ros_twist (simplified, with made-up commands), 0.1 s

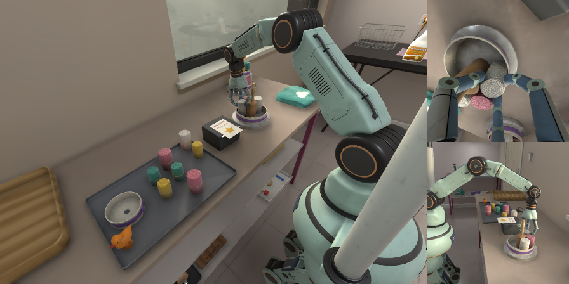R 569 -223 103, -8 -13 -99, 99 7 -9, 41, tips 0 -33 146, 18 10 146, -27 16 146. Base. Camera 9 504 595, 56 -52 -64, -71 -71 -5

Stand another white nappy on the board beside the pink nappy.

twist: {linear: {x: 0.002, y: 0.000, z: -0.011}, angular: {x: 0.00, y: 0.00, z: 0.00}}
gripper: {position: 0.026}
thumb: {thumb_x: 0.000, thumb_y: 0.000, thumb_z: 0.000}
index: {index_x: 0.000, index_y: 0.000, index_z: 0.000}
middle: {middle_x: 0.000, middle_y: 0.000, middle_z: 0.000}
cmd_vel: {linear: {x: 0.000, y: 0.000}, angular: {z: 0.00}}
